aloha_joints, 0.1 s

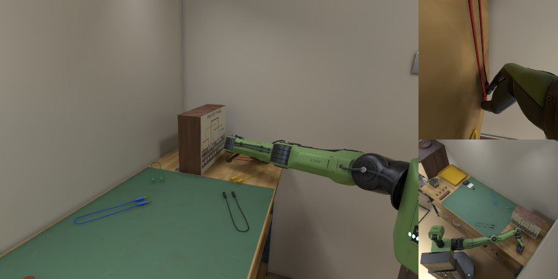R joints 20 78 21 -105 38, 14 -772 13, -70 45 -55, -61 -78 15, 8, tips 14 30 124, 15 63 125, 6 44 75, -10 40 66. Torso joints 458. Base. Camera 720 249 478, -35 -89 -28, -93 36 1
[0.343, 1.368, 0.366, -1.827, 0.666, 0.09, 0.014, 0.030, 0.124, 0.015, 0.063, 0.125, 0.006, 0.044, 0.075, -0.010, 0.040, 0.066, 0.458, 0.000, 0.000, 0.000]

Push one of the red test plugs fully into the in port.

[0.346, 1.363, 0.357, -1.816, 0.671, 0.09, 0.015, 0.030, 0.125, 0.015, 0.064, 0.126, 0.006, 0.043, 0.075, -0.010, 0.040, 0.066, 0.458, 0.000, 0.000, 0.000]
